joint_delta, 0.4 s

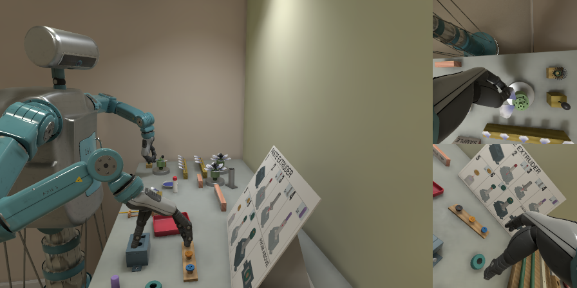R joints -15 56 30 130 56 -78 19, 381 -420 992, 0 0 -100, 100 0 0, 96, tips 15 -12 123, 21 106 124, 4 106 125. L joints 51 90 -64 133 -114 77 87, 336 435 955, 55 49 -68, 52 43 74, 0, tips 22 -58 117, 21 -67 126, 5 -35 77. Torso joints 343. Base. Camera 408 -1007 1356, 17 96 -22, 99 -17 1

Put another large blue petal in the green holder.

L497498497498496496501500t499503501i500500499m500501500
